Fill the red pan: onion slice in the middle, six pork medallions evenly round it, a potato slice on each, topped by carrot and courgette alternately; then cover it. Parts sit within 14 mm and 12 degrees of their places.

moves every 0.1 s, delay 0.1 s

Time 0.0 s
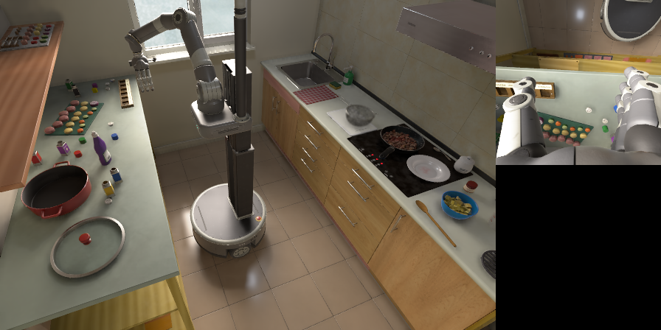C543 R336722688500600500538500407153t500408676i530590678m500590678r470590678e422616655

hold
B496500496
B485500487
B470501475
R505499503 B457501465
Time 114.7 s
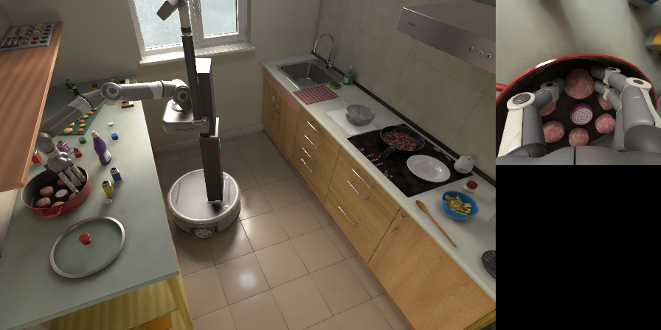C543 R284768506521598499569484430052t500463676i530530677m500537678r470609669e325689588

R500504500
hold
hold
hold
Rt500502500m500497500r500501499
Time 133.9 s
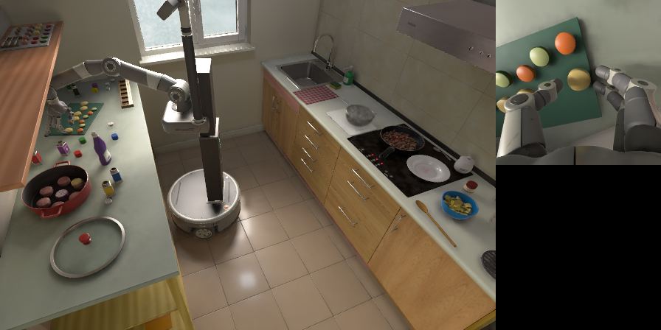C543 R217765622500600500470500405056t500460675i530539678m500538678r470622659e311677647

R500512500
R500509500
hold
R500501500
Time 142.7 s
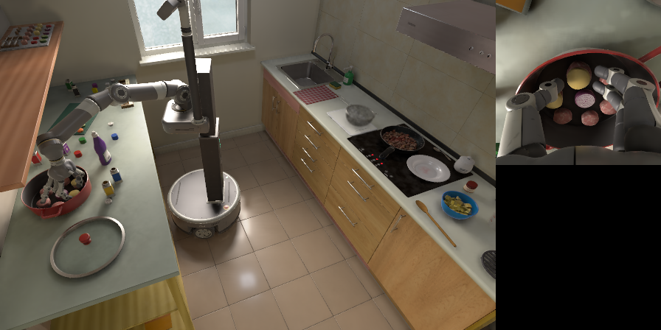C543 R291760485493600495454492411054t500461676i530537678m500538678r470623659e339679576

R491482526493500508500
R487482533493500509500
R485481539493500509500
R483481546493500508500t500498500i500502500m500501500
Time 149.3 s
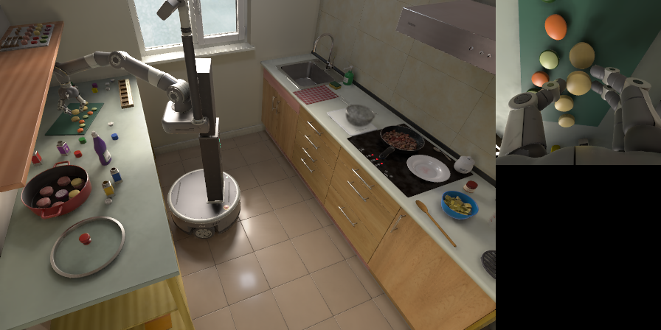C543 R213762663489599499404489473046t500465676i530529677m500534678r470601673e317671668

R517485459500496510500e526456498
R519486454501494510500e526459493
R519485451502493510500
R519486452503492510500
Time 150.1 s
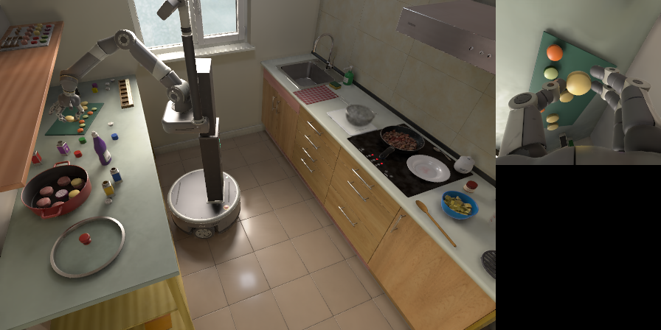C543 R227750625461592500418465455045t500465676i530529677m500534678r470600674e336643658

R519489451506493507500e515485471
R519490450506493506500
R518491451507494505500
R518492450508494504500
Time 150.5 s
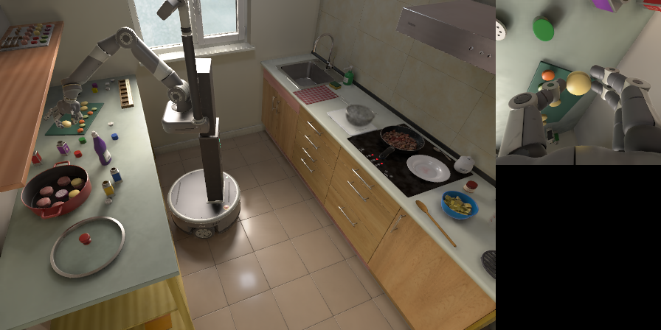C543 R235745603451587504427461443045t500465676i530529677m500534678r470600674e343636644

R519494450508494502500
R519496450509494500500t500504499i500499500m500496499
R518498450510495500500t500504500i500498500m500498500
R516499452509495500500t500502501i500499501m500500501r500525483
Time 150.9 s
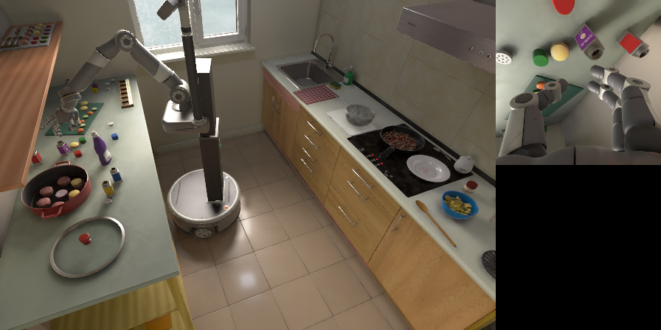C543 R243743581448585510434468432035t500469675i530529677m500528677r470600674e346635631

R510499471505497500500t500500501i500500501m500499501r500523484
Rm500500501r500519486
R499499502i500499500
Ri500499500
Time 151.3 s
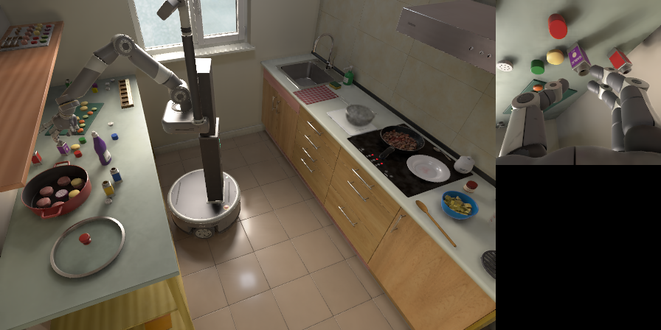C543 R247742571448584514436472428034t500470675i530528678m500527678r470624658e345637622

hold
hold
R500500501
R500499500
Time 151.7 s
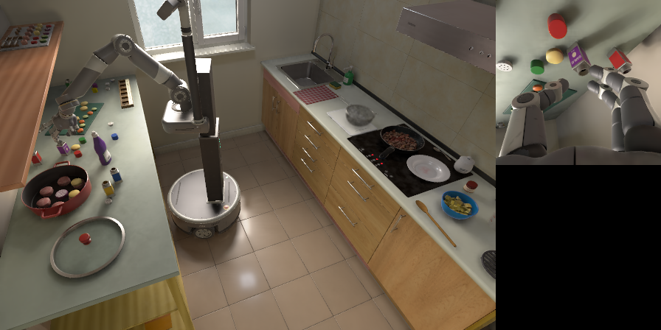C543 R247742571448584514436472428034t500470676i530527678m500527679r470625657e345637622

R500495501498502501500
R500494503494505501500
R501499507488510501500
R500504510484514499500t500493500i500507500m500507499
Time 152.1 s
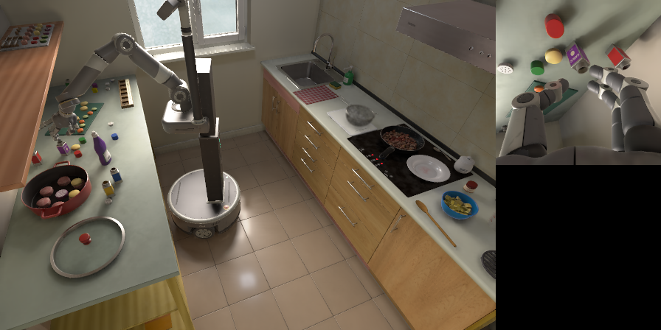C543 R247741572447584510431465437034t500470676i530527678m500528679r470625657e347636624

R499506512481517497500t500489500i500512500m500511499
R499506512480519495500
R499507512480520494500i500506500m500506500
R498508511481521493500
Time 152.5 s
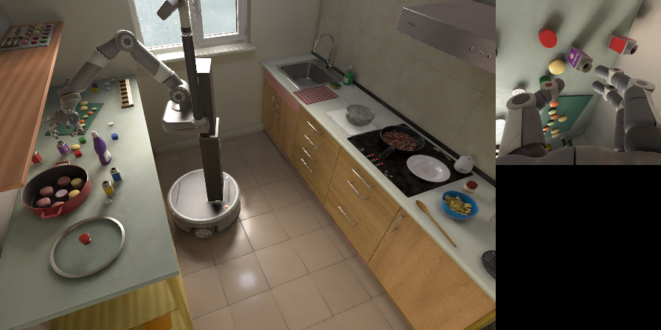C543 R247744577454589499415456471054t500460676i530538678m500538678r470625657e346635632

R498509511481521492500
R499509510482520492500
R499509510483520491500
R499510508484521489500
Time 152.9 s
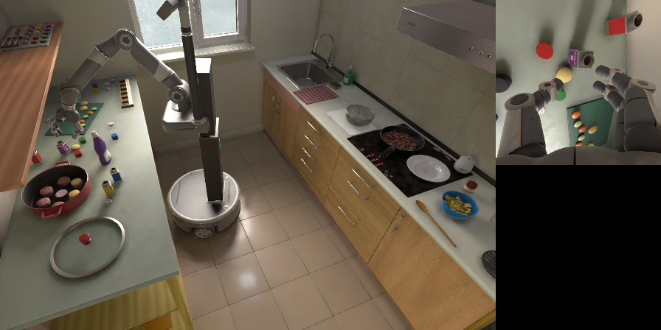C543 R246748581463592487407464512056t500459676i530539678m500538678r470625657e343636639

R498511508485521488500
R498511506487521486500
R499512504489520484500e480517512
R499518503493516485500e478520508
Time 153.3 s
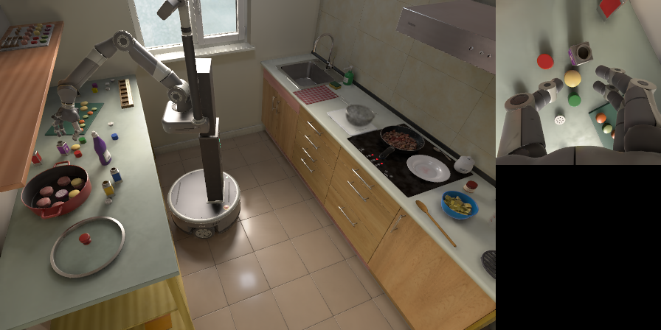C543 R246753583477595478412490547056t500459676i530539678m500538678r470625657e336642644

R498530502499508489500
R499535500502502493500
R500529499
R501517500
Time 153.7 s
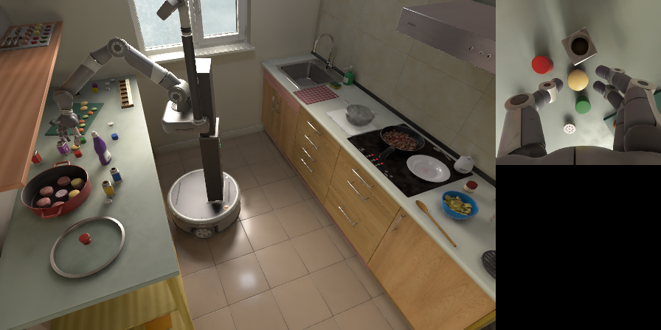C543 R246765583488597479415500553056t500459676i530539678m500538678r470625657e329649644

R501506501
hold
hold
hold
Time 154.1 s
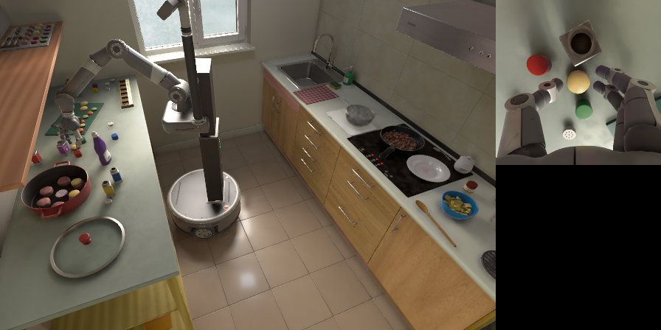C543 R246768583487597479415500553056t500459676i530539678m500538678r470625657e327651643

R500505501503499498500
R501510501505499497500
R500511499
R500509500501500499500
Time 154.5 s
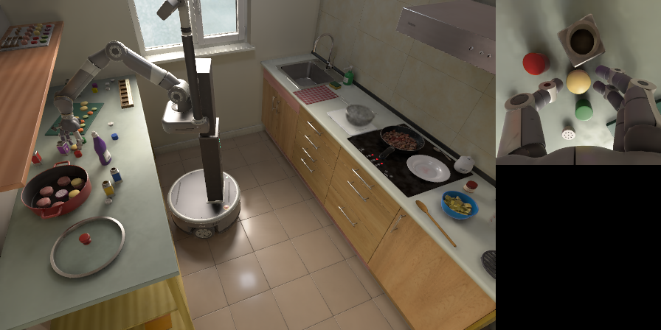C543 R246771584490598483415500552056t500459676i530539678m500538678r470625657e326653641

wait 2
R501503500
Rm500501501
Rt500503501i500496500m500497501
R500502500t500511500i500489500m500489500
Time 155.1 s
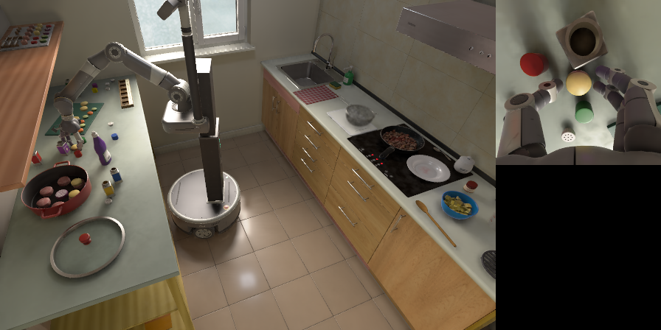C543 R246772584490598484415500552056t500459675i530539678m500538678r470625657e325654640

R500501500t500503500i500498500m500498500r500499501
Rt500507499i500496499m500495499r500494505
R500501501t500508498i500495499m500494499r500493506
R500499501r500492506
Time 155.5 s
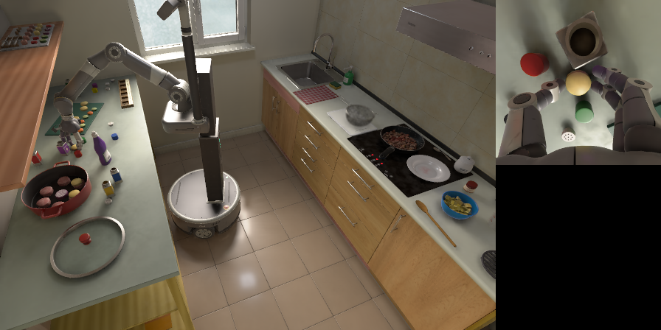C543 R246772584491598484415500552047t500464676i530533678m500534678r470623658e325654640

R500496500m500493499r500492506
R500489500t500507499i500497500m500492499r500492506
R500481500500500501500m500491498r500492505
R500470500499500504500r500492505
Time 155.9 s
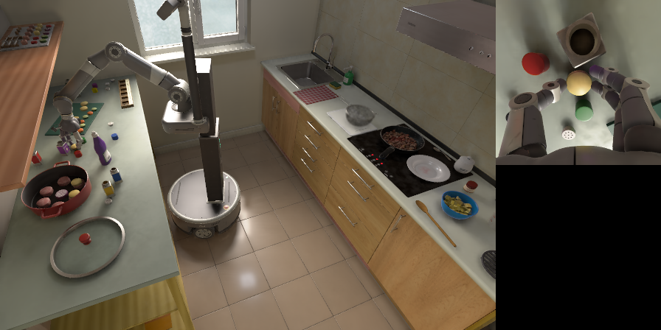C543 R246770584491598484415501552044t500467675i530527677m500534678r470613666e326653640

R501460500498500507500t500507499i500498500m500490498r500492505
R503460500497501512500r500492505
R504466498496501515500m500489498r500492505
R507474489496500515500e530476504
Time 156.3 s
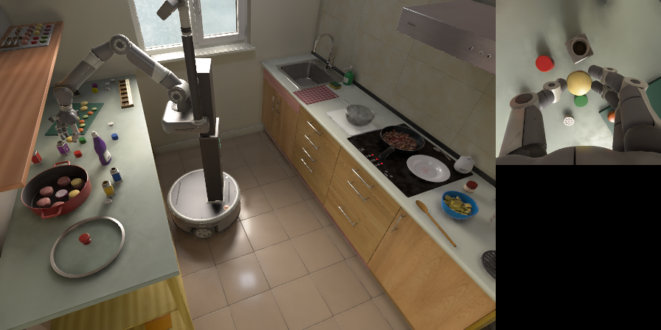C543 R246755584479596481416492553044t500467676i530525677m500534678r470604672e335642642

R509480478495499513500t500506499m500490498r500496502e525481498
R513488465496496510500t500504499i500502500m500493499r500499500e517488488
R516493456498495506500t500503499r500503498e510494482
R517497451498495503500r500506497e503499480
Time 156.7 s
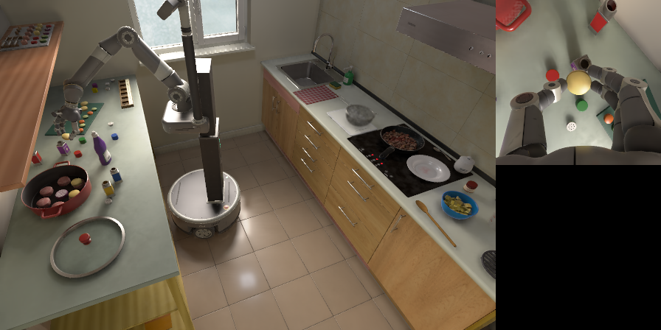C543 R251745572461588474417478551043t500467676i530525677m500533678r470598675e347633638

R516498451498494502500r500506496e500502481
R515500452498494501500r500505497e496505481
R515500451498494500500
R515500450498494499500t500505499
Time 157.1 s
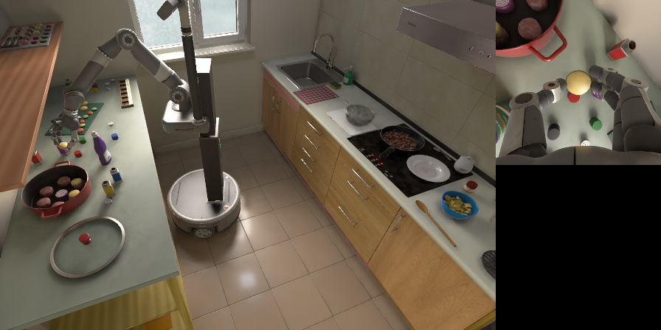C543 R258744550461587468413477544043t500467676i530527677m500532678r470604671e346635629

R514500451498494499500t500506499i500499500m500493498r500499501
R513500451498494499500t500507499m500492498r500495502
R513501451498494499500t500506499m500493498r500494503
R513502450498494499500t500504499i500501500m500494499r500498501
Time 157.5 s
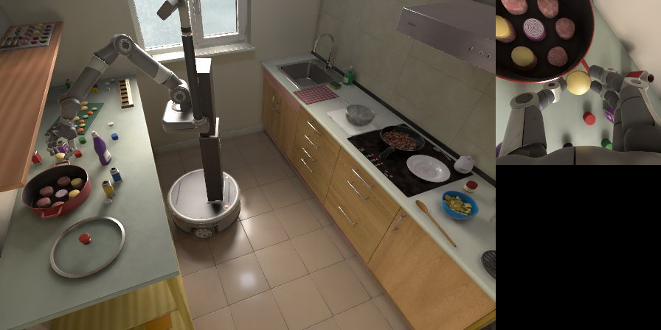C543 R264745528466586463409480537042t500467676i530526677m500532678r470602673e343640620

R513503450498494499500r500503499
R513503451498493499500r500504498e489519479
R512504451497494500500r500504498e489520479
R511504451497494500500
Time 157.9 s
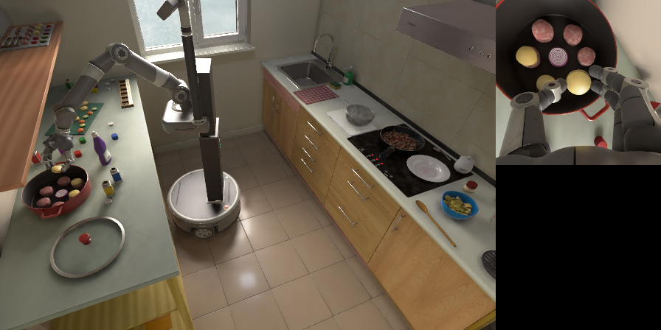C543 R269746508471586459406482529043t500467676i530527677m500533678r470603672e339646612

R512504450498494499500
R511504450498495500500t500505499i500499500m500493498r500499500
R511503452499496500500t500503499i500501500r500499500
R510501458500497499500t500504499i500499500
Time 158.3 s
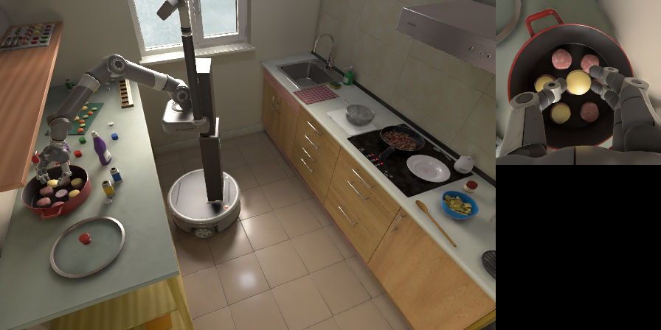C543 R274748485476585454404484522043t500467676i530527677m500533678r470605671e336657599

R508499465501499499500i500501500m500494499
R505499477502500499500r500501500
R504499488r500502499
hold
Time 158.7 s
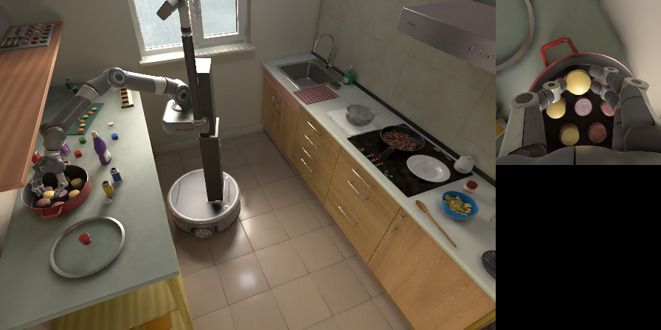C543 R278748470479587455403486519043t500467676i530527677m500532678r470605671e337667587

Rt500505499i500499500m500493499
Rt500506499r500498501
R500500500i500498499m500492498r500494503
R500501500t500504499i500500501m500494498r500496502
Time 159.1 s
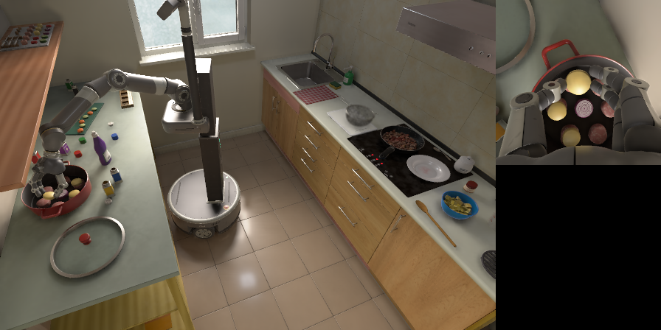C543 R278748469478587455403485519042t500467676i530527677m500532679r470606670e338668586

R499505500503500498500i500501500r500500501
R499510500506500496500r500503499
R499515499508500495500m500494499r500503498
R499518499509500494500
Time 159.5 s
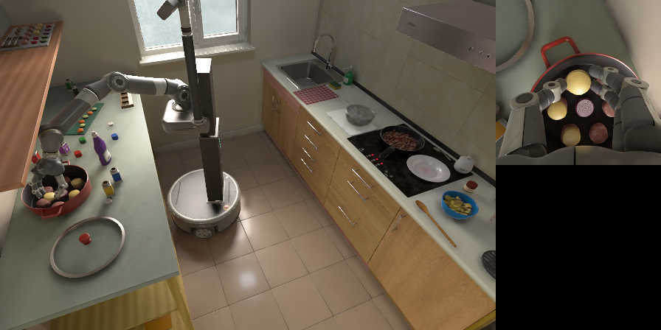C543 R278751469481589459402488518043t500467676i530527677m500532678r470604672e338672583

R500520500509500494500r500502498
R500522500506500496500t500505499i500499500m500493499r500501500
R501521500503500499500t500506498i500498500m500492498r500497502
R500515501t500505499i500499500m500493499r500494504
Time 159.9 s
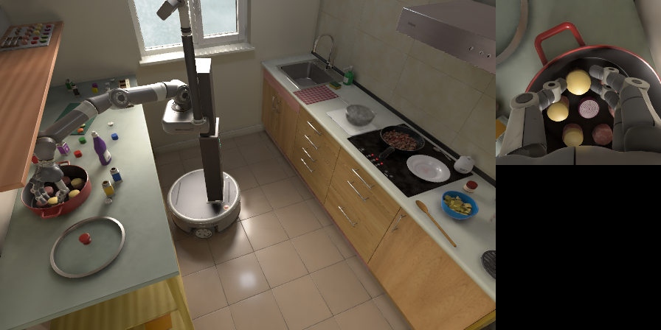C543 R278761469489595471402494517043t500467676i530527677m500532678r470606670e339690572

R500508500t500504499m500494499r500496502
R499503500500500500500i500501500r500501499
Rr500504498
Rr500504498
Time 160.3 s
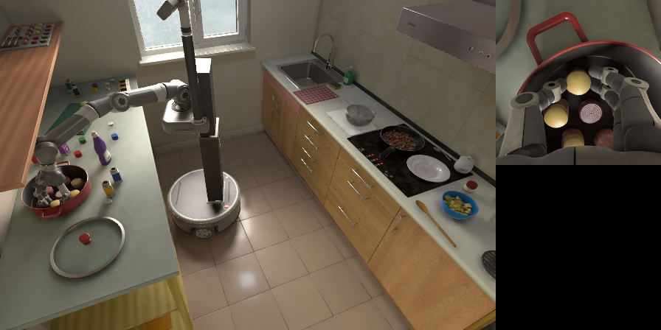C543 R278764469489595471402494517043t500467676i530526677m500533679r470602673e339691572

hold
Rt500502499m500496499
Rt500501500m500499500r500499500
Rt500499500i500501500m500501500
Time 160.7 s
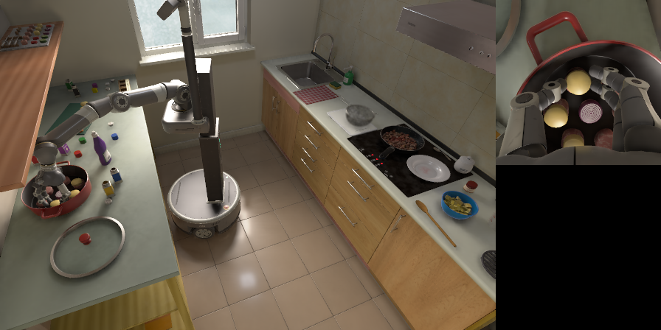C543 R278764469489595471402494517043t500467676i530527677m500533679r470606671e339691572

Rt500497500i500503500m500503500
Rt500496500i500504500m500504500
Rt500494500i500508500m500505500r500504498
Rm500502500r500511493
